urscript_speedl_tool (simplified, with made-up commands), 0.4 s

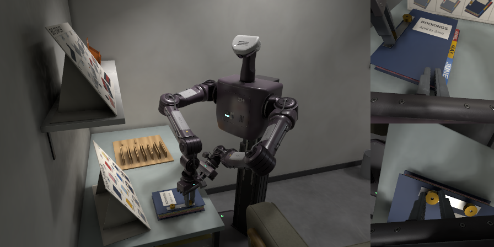R 18 778 913, 0 100 0, -74 0 -67, 22. L 41 783 1044, -67 61 -41, -52 0 85, 7. Base. Camera 834, 0 40 92, 100 0 0

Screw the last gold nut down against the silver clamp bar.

right: speedl(in_tool([0.001, -0.001, 0.000, 0.00, -0.01, 2.24]), a=5)
right: rq_move(255)
left: speedl(in_tool([0.000, 0.000, 0.000, 0.00, 0.00, 0.00]), a=5)
left: rq_move(235)
set_base([0.000, 0.000, 0.000])
